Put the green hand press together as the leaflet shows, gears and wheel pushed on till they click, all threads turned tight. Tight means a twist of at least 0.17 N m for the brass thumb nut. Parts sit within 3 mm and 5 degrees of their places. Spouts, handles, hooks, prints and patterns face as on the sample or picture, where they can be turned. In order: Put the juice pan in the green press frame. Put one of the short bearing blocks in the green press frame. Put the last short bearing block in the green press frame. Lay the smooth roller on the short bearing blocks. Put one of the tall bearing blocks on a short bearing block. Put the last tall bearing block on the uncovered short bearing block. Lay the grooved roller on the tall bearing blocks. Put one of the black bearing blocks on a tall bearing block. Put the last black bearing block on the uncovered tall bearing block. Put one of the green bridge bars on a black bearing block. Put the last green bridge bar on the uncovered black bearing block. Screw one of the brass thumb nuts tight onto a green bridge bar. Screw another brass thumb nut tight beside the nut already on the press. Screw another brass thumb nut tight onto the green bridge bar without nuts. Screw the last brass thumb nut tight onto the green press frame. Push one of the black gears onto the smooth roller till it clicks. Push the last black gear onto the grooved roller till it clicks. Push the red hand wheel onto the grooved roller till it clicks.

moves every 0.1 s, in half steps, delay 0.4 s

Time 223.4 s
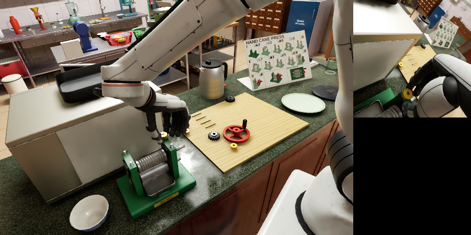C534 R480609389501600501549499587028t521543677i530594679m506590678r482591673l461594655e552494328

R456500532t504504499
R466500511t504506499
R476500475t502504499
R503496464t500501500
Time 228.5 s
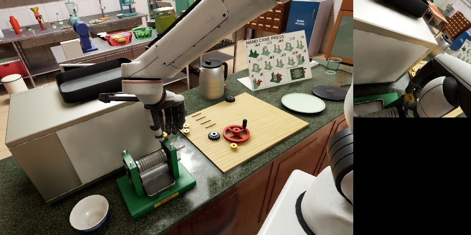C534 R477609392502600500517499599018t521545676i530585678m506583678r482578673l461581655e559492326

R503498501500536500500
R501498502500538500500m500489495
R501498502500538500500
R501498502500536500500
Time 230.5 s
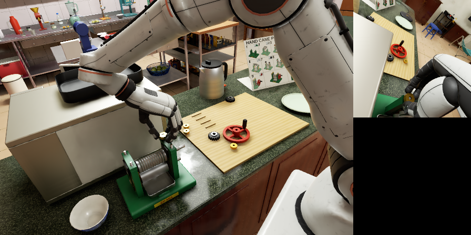C534 R478609392502600500598498522017t521545676i530584678m505582678r482578673l461581655e532506340

R503498501500488500500t500499500i501501500m500502500r500503500l500503500
R503498501500480500500t500499500i500502500m500503500r500503500l500503500
R503498501500472500500t500497500i500505500m500507500r500506500l500506500
R502498499500468500500i499504500r500510500l500510500
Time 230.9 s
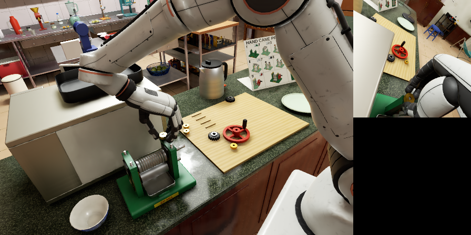C534 R478609393502600500597498525020t521543676i531586679m505583678r482578673l461582655e532506340

R501498497498466501500r500509500
R502498499498466501500t501502500
R502498499501466502500
R502498499501466502500
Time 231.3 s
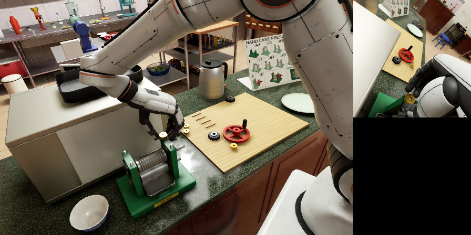C534 R478609393502600500591498541027t521541676i531590679m505589678r482584673l461588655e534504338

R502496499500466500500m501500500
R503496501500468500500
R502498499500468500500
R503498498500466500500
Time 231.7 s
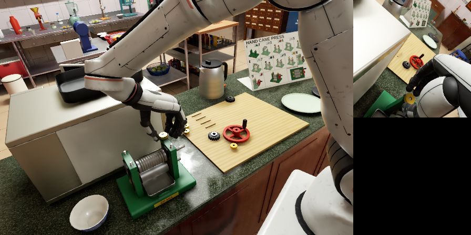C534 R477610393502600500578499563028t521542676i530591679m505591678r482592673l461594656e539501334

R503498498498468501500
R503498498499482503500
R503498501501494502500
hold
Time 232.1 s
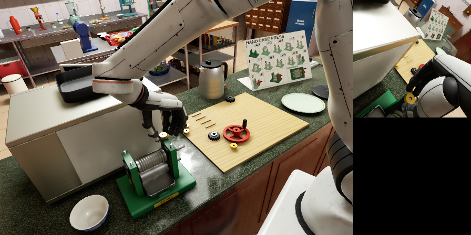C534 R477609392502600500559498580028t522542676i530591679m506591678r482592673l461594656e545497331

hold
R490498521
R477498537
R473500513
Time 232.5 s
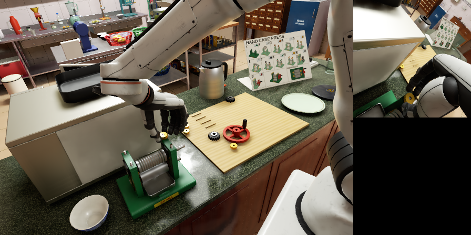C534 R477609392502600500549499587028t521542676i530591679m506591678r482592673l461594656e549495329

R479500476
R507498464
R538498474
R551498473m499495498
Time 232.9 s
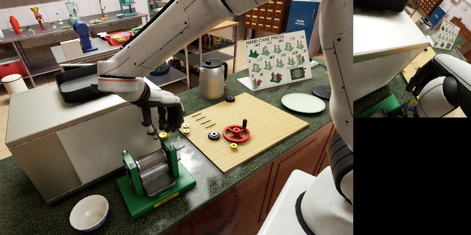C534 R474609397502600500549499587028t522542676i530591679m506591678r482592673l461594656e546497331

R548496470m499495498
R538498496i499497499m500499500
R527500525i499494498
R495500532i500498499
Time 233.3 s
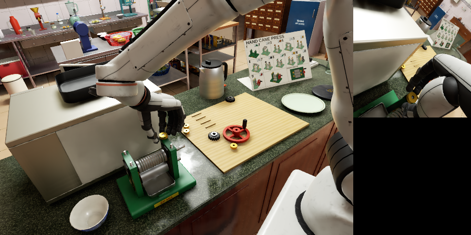C534 R476610391502600501549499587029t522542676i530592679m506593678r482592673l461594656e548496329

R465500523
R455500526i500501500
R459498532
R468500507500502500500t504506499
